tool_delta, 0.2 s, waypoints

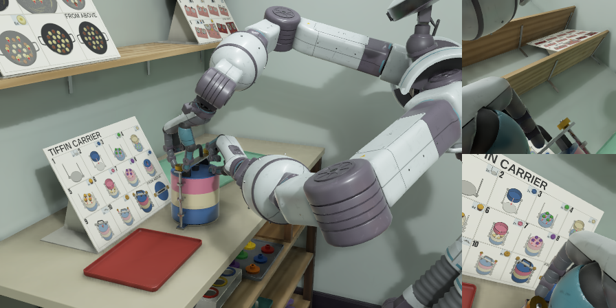R -136 437 1332, 0 100 0, -74 0 68, 13, tips 21 35 153, 23 81 154, 8 56 79. L -49 454 1390, -51 55 65, 19 82 -54, 3, tips 22 -41 153, 24 -75 155, 9 -54 93. Base. Camera 635, 0 29 96, 100 -1 0

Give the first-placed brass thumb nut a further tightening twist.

R499502501501501451501t500499500i500501500m500499501 L502505504499500500516t501516503i499500500m499500500 B500500500
